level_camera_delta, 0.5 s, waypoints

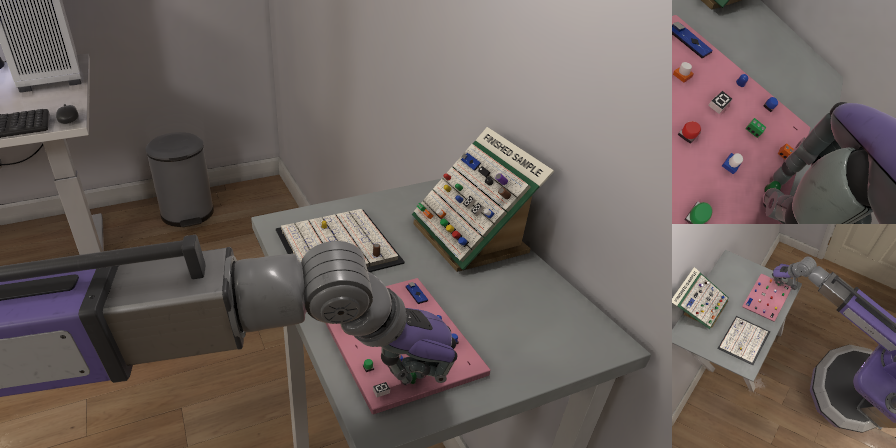R 96 550 468, 0 100 0, 94 0 35, 0, tips 16 39 121, 16 60 122, 6 33 80, -8 29 71, -16 30 62. Camera 1379, 0 56 83, 100 1 0

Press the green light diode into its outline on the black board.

R500489500t500504499i500498499m500500497r500500497l500501501
